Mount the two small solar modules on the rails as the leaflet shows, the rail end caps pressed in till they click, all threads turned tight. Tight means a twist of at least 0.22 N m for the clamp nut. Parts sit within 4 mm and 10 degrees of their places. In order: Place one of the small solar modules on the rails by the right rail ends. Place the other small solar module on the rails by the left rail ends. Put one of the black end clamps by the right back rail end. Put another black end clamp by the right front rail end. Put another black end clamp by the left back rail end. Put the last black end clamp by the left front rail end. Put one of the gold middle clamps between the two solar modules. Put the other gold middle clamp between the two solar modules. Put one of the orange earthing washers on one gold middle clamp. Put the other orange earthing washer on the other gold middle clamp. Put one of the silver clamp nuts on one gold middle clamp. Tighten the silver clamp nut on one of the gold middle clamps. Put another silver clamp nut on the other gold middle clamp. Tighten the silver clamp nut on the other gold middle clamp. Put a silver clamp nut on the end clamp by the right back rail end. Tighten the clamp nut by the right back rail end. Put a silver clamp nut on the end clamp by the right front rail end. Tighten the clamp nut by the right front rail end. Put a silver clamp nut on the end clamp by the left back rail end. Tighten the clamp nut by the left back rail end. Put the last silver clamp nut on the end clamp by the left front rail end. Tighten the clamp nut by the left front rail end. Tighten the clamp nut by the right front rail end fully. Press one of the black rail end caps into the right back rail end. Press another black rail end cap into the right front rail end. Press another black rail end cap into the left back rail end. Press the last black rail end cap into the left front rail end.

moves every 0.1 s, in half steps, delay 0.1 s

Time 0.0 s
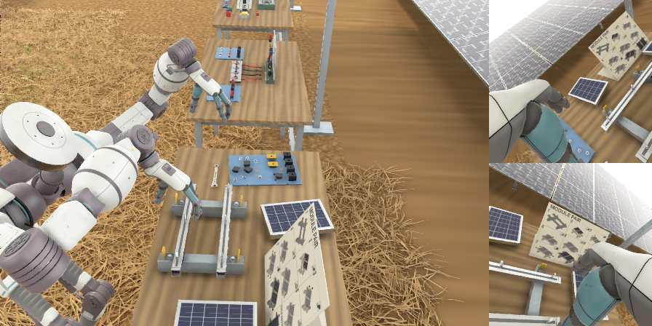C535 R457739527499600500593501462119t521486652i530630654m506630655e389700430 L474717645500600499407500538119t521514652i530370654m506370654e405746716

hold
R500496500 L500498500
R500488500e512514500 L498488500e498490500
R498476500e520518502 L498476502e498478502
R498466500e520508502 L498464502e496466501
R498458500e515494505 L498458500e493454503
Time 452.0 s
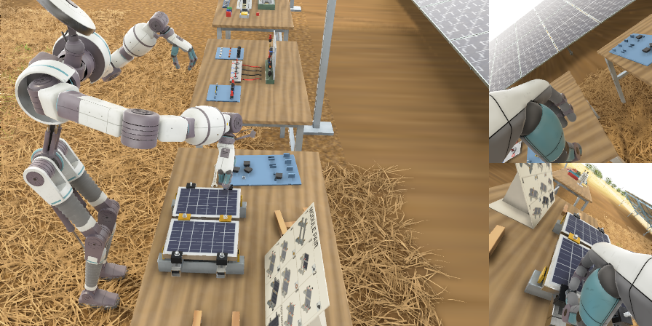C535 R493784614499600500495500400000t524544633i527572637m509556579e422688562 L430740815500600500400500503040t521472653i533411655m509412655e321757842

R503500496500388498500t500498500i500500499
R502500498500388498500t500496500i500502499e429486422
R504498499501388496500i500504500
R504498499501388496500t500498500i499505500m500499504e417490422
R502498498500390498500t500500501i499503500m500499508
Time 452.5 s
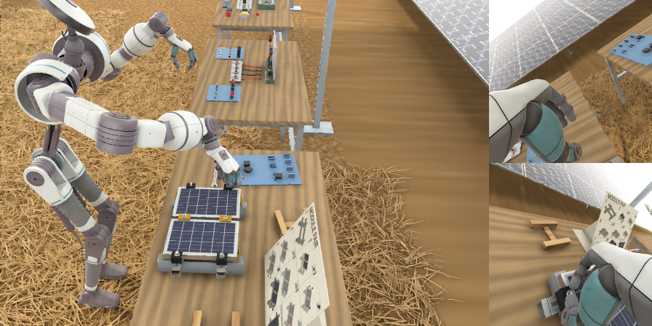C535 R494784614499600500581501441006t524539633i527575636m509556579e405685543 L429740815500600500400500503040t521472653i533411655m509412655e321758842

R502498500502400498500i500501500m500498509e431494445
R502496500505410497500m500500507
R502500500504420499500m500500505e462486475
R502500500502434498500m500500504
R504498501502446498500
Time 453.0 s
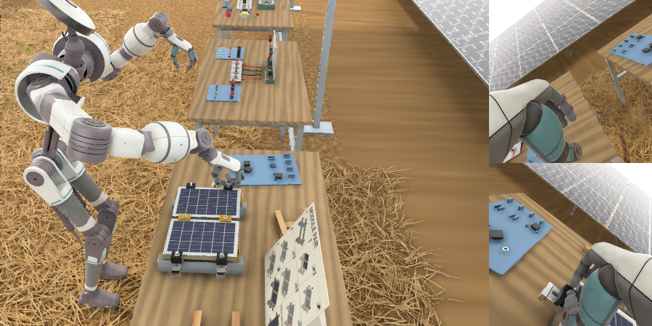C535 R494784614499600499598501519006t524539634i527577636m509554591e393682535 L429740815500600500400500503040t521472653i533411655m509412655e321758842

R502500500502452500500
R502498502502454500500e501478504
R502498500502454500500
R502500500500456500500e497528493
R502500500500456500500e492558486
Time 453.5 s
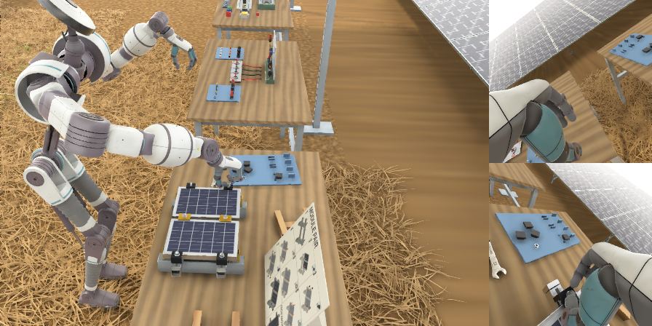C535 R494784614499600499584501555006t524539634i527577636m509554593e393679535 L429740815500600500400500503040t521472653i533411655m509412655e321758842

R498502498502456500500e492568486
R500498498502456500500e497564493
R500504500500448500500e506570501
R502498502500438500500
R499504504500432500500
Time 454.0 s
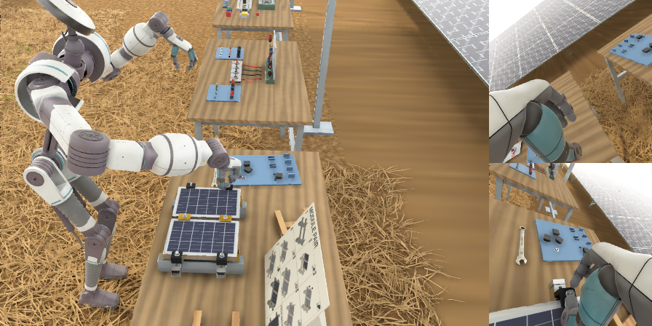C535 R495783614500600500550500587006t524539634i527577636m509554593e394698534 L429739815500600500400500503040t521472653i533411655m509412655e321758842

R501502504500422500500
R500502502500408502500e568526553
R500502502498396502500
R501500504498392502500e587510581
R499502506498390502500
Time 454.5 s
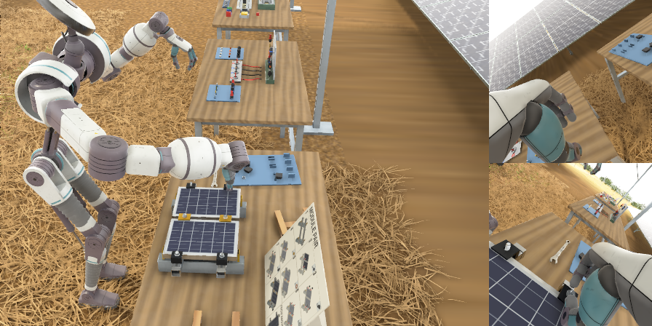C535 R495784615501600501482500598006t524539634i527577636m509554593e405704543 L429740815500600500400500503040t521472653i533411655m509412655e321758842

R499502504496390501500e579496590
R498506502494402501500t500503500i500496500e569482581
R500500500494428501500t500505500i500495500
R500500500496464501500i500494500
R500502498496504501500t500499500i501494500
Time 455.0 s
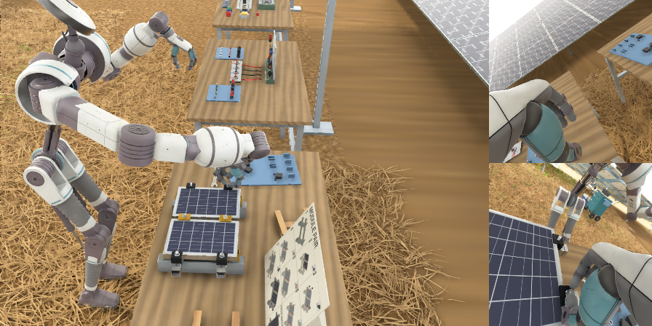C535 R494784616500600502412500547001t524542634i527573636m509554593e423703563 L430740815500600500400500503040t521472653i533411655m509412655e321758842

R501502496496542501500t500498499i501494499e484496477
R501502496496576501500t501503498i501496498m500500499
R503502494498600500500t501505498i501497497m500500497e438496426
R503500494500610498500t501508498i501496497m500500496
R501500494500610498500m500500496e418488416
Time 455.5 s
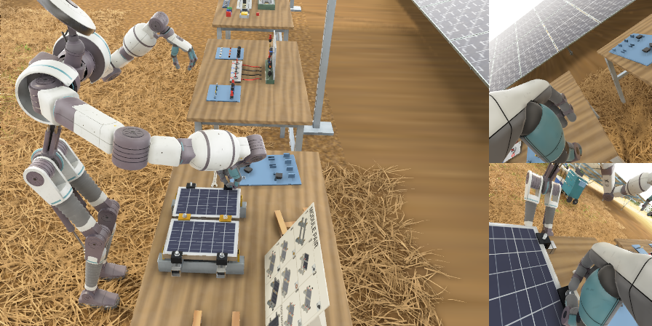C535 R495785616500600499450501587000t524542633i527571636m509554591e412703550 L430740815500600500400500503040t521472653i533411655m509412655e321758842

R499500494502608498500i501494497m500500496
R499500496502602498500t502507498i501493497m500500497e423476433
R498502498502588498500t502507497i501492496m500501497
R498502498502578498500e450464462
R498502498500572498500t503508496i502491495m500501498
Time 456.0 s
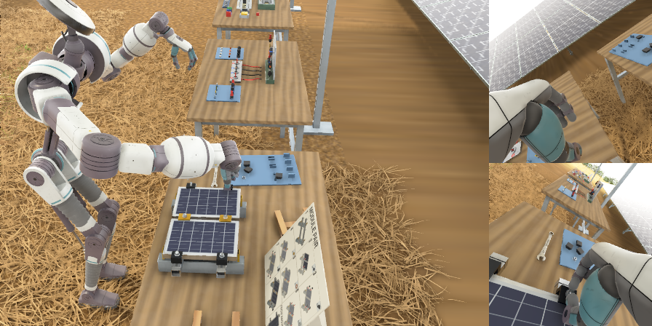C535 R495784615499600499529501596000t523543633i527571636m509554586e398698537 L429740815500600500400500503040t521472653i533411655m509412655e321758842

R496502499500562498500
R496502499500554498500t502509496i502490495m500500498
R496502499500552498500
R496502501500552498500t503511496i502489494m500500498e487490492
R496502501500552498500e486520489
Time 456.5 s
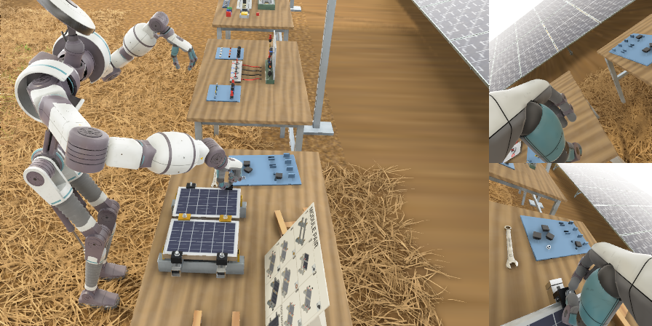C535 R495784614499600500575501567000t523543633i527571636m509555583e391689533 L430740815500600500400500503040t521472653i533411655m509412655e321758842

R496502501500554500500e486542489
R496502501498556500500t503512495i501487493m500500498e489550492
R498502502498560498500
R498502502498568498500
R498502502500576498500
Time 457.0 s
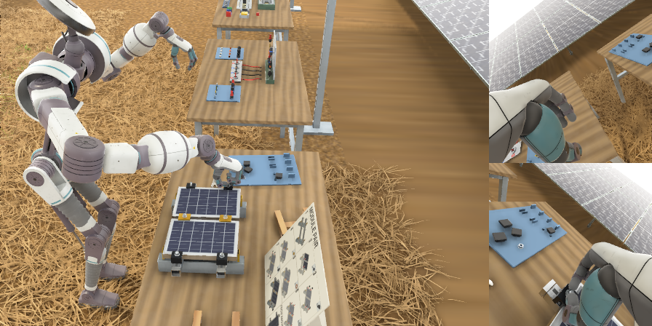C535 R494784614499600500598501517000t523543633i527571636m509555580e389699531 L429740815500600500400500503040t521472653i533411655m509412655e321758842

R497502504500586498500
R497502504498596500500e563514546
R497502504498604500500t503512494i503487492m500501499
R499502506498610500500e587512571
R499502506498610500500
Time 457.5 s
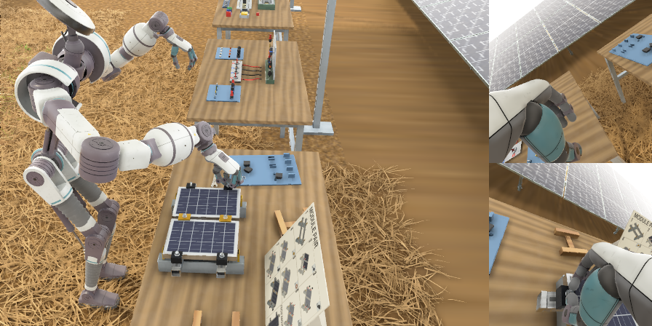C535 R493784613500600502579501439000t524543634i527571636m509556579e404703542 L429740815500600500400500503040t521472653i533411655m509412655e321757842

R501500506496610501500e583522582
R501502506498610502500e578506585
R503502509498610502500e574466585
R503502507498596502500e565446577
R503500505496570501500e545452557
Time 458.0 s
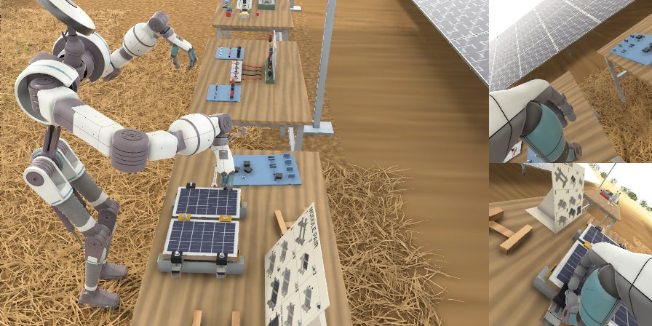C535 R493785614500600502493502400000t524543633i528571636m509556579e422700561 L429740815500600500400500503040t521472653i533411655m509412655e321758842

R503500505496542501500e526470537
R504500503498518500500
hold
hold
hold
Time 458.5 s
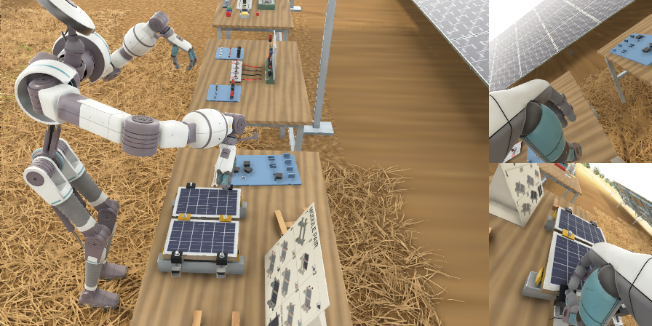C535 R493784614500600500467500406000t524543633i528571636m509556579e425697565 L429740815500600500400500503040t521472653i533411655m509412655e321758842

R506498501500490500500t502507497i501492496e502476502
R506494501500474498500t500501500i500499500e500456500
R506494499498442498500t500499500i500501500
R505496497498410498500t500498500e467460457
R503500496498392498500t500497500i500501499
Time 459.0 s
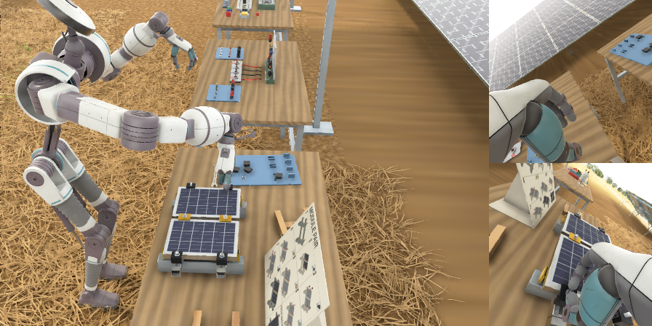C535 R493784614499600500495500400001t524543633i528573637m509556579e422689561 L429740815500600500400500503040t521472653i533411655m509412655e321758842

R503498496500388498500
R501498496500388498500t500496500i500504500
R503498496500388498500t500498500m500500501e419492418
R502500498500388498500i499503500m500499506e415492422
R504498499503390496500i499501499m500500507
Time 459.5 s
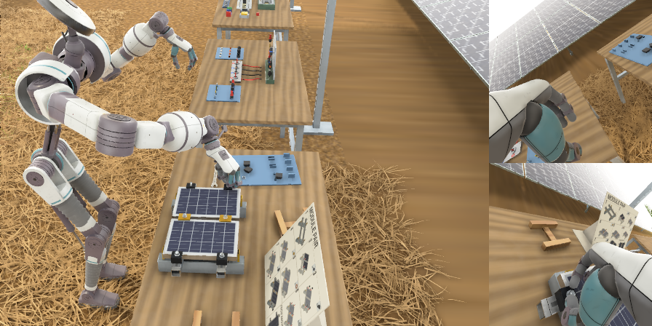C535 R494784614498600499575501434007t524539633i528576636m509556579e409686546 L429740815500600500400500503040t521472653i533411655m509412655e321758842

R502498498503400496500m500500507e429494444
R500502498502412498500m500500507
R502500500502422498500m500499506
R504500503504434499500e476484486
R502498500504446499500m499499502
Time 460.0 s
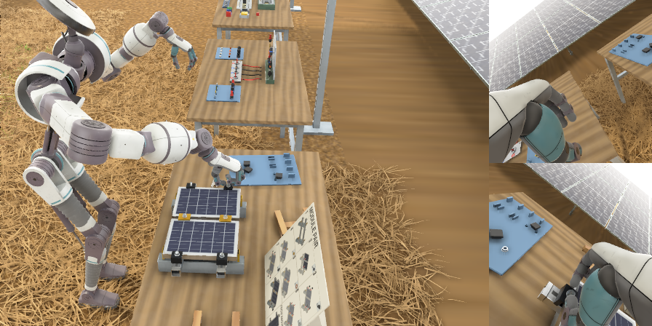C535 R494784614499600499598501519007t524539633i527577635m509555591e393684534 L429740815500600500400500503040t521472653i533411655m509412655e321758842

R502498500502450500500
R500500500502452500500m500500501
R504498501502454500500
R502500500500454500500e499528496
R502500502500454500500e497556491
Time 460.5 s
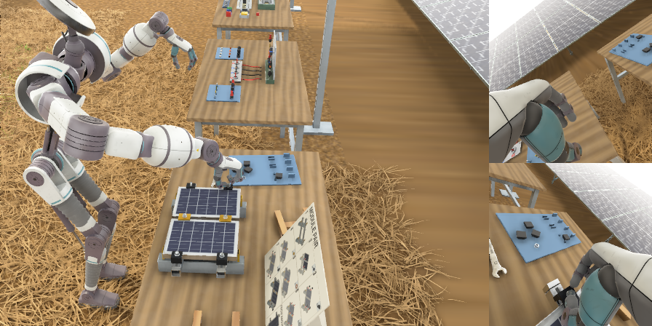C535 R495784614500600500581501559006t524539633i527577635m509554593e393683534 L429740815500600500400500503040t521472653i533411655m509412655e321758842

R500502500500454500500e497568491
R500502500502454500500e501564496
R500498500502446500500e508564503
R500500500500436500500
R500502502500428500500
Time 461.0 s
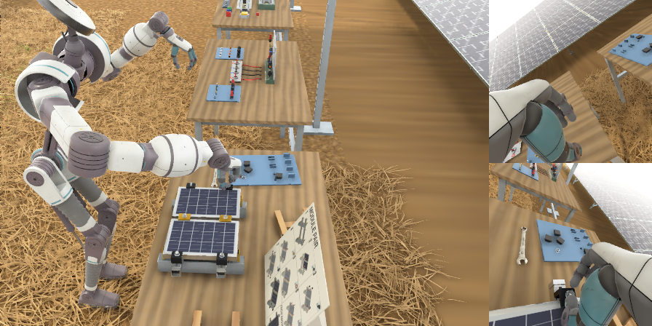C535 R495784614500600500547500588006t524539633i527577635m509554593e394699534 L429740815500600500400500503040t521472653i533411655m509412655e321758842

R502502502500416500500
R501504504498404502500e573524560
R499502504498394502500
R501500504498390502500e590506585
R499504504496390501500
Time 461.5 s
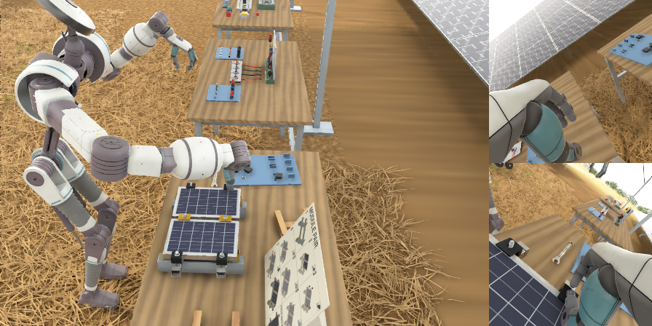C535 R495784615501600501467499594006t524539633i527577635m509554593e411706548 L430740815500600500400500503040t521472653i533411655m509412655e321757842

R499504504496390501500e583486592
R498504502496410501500t500504500i500496500
R500500500494438501500t500505500i500495500e539484552
R498502498494478501500i500495500
R500500498496514501500t501498500i501495500
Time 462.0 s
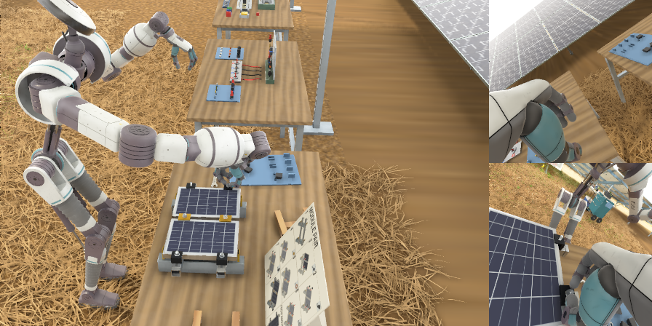C535 R494785616500600502411500546002t524542633i527573635m509554593e423703563 L430740815500600500400500503040t521472653i533411655m509412655e321757842

R499504496496552501500i501495500e475500467
R501502496498586500500t501500500i500499500
R503502494498604500500t500505499i500499499m500500498e433498421
R503502492500610500500t500506498m500500497
R503500494502610498500i500497499m500500496e419486418
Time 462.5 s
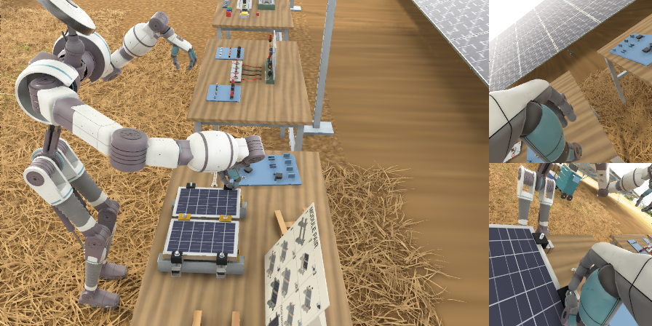C535 R495785615499600499455501589001t523542633i527571635m509555592e411704549 L429740815500600500400500503040t521472653i533411655m509412655e321758842

R501500496502608498500
R501500496502598498500i501495498m500500497e422474435
R498502498503586496500t501504499
R498502498501576496500
R498502498500568498500t502506498i501494497m500500498e464460475
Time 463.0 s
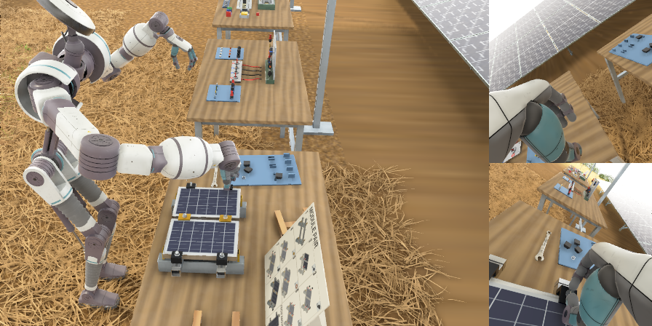C535 R495785614499600499539501592000t523542633i527571636m509555587e394697534 L429740815500600500400500503040t521472653i533411655m509412655e321758842

R498502500500560498500
R498502500500554498500t502507497i501493496m500500498
R498502500500552498500
R498502500500552498500t501508497i501491496m500500498e489490494
R498502502500552498500e489516492
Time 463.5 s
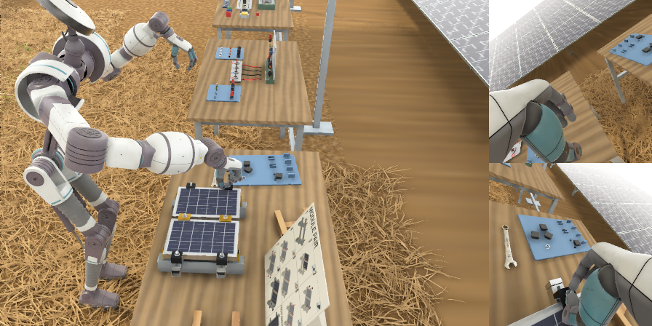C535 R495785614499600500579501561000t524543633i527571636m509555585e390690532 L429740815500600500400500503040t521472653i533411655m509412655e321758842

R498502502500554498500t501509497i502490495m500500498
R498502500500554498500
R498502502500558500500t502510496i502489494m500500498
R498502502500568500500
R498502502498578498500
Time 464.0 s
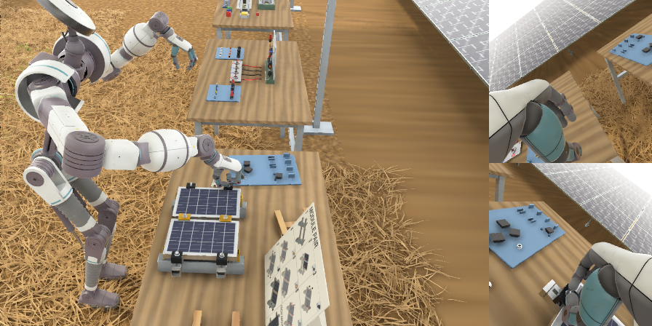C535 R494784614499600500598501521000t524543633i527571636m509555582e390694531 L429740815500600500400500503040t521472653i533411655m509412655e321758842

R497502504498588498500t502511495i503488493m500501498e550510536
R499502504500600498500
R499502504500606500500e580508563
R499502506498610500500
R501502506496610501500e587514581
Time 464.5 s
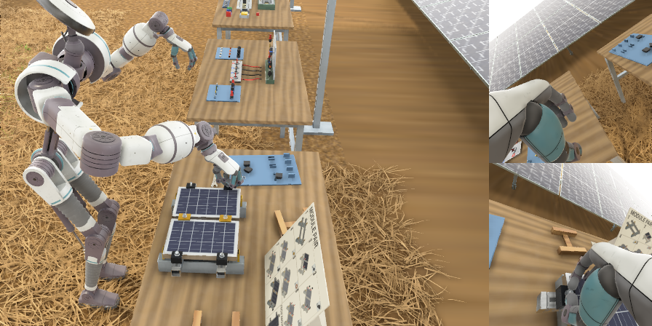C535 R493785613499600502576502435000t525543633i529570636m509556580e406698543 L429740815500600500400500503040t521472653i533411655m509412655e321758842

R501502506496610501500
R503502507498610502500e571524580
R503502507498610502500t501512494i500487492m500500499e565500579
R503502507496592501500e554472571
R503500505496564501500e539466552
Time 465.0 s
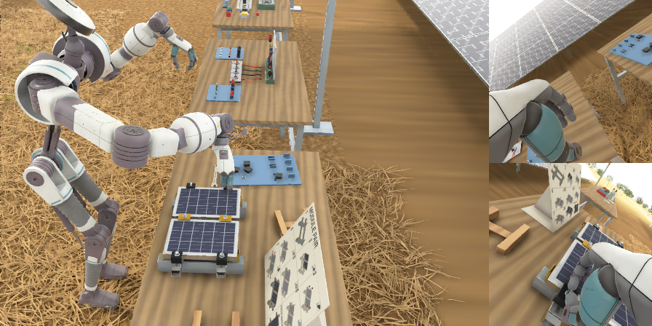C535 R493785614500600502498502400000t524543633i528570636m509556579e420702559 L429740815500600500400500503040t521472653i533411655m509412655e321758842

R503500505498536500500e523476531
hold
hold
hold
Rt502511496
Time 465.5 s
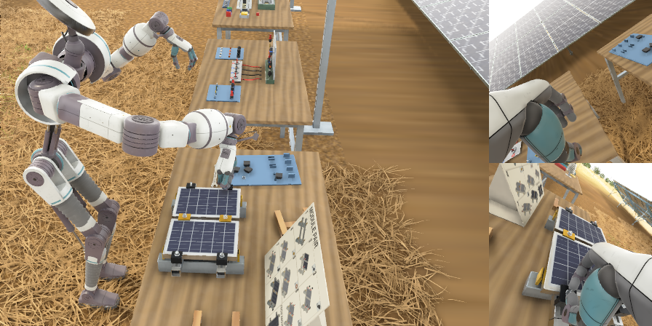C535 R493785614500600501467501406000t524543633i527571636m509556579e425697565 L429740815500600500400500503040t521472653i533411655m509412655e321758842

R504498501498490498500t500505498i501494497e502478502
R504498501498476498500t500499500i500499500e498458500
R504498499498442498500i500501500
R505498497500410498500t500498500e467462457
R503500496500392498500t500498500i500501499
